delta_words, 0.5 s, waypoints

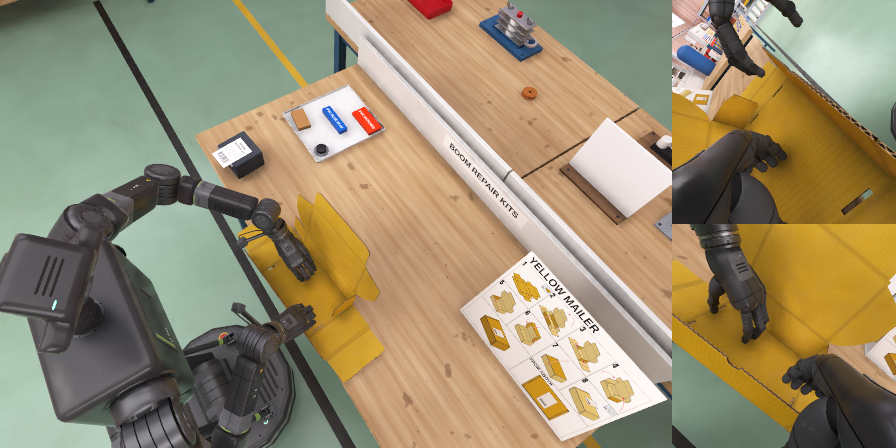R -110 1178 303, -5 100 6, 73 -1 69, 84, tips 15 -3 124, 21 96 125, 4 96 126, -12 96 122, -27 95 107. L -109 1243 500, 15 99 8, -55 2 83, 78, tips 15 -1 124, 21 -94 125, 4 -93 125, -12 -94 122, -28 -95 107. Base. Camera 2060, 1 89 46, 100 -1 0

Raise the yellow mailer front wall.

R left 14 down 43 near 9 tipnear 1t500500500i500500500m500500500r500500500l500502500 L left 4 down 6 near 1 tipnear 3 cw 1 tipright 1 close 18t502489502i502502500m500500500r500500500l500500500 B500500500
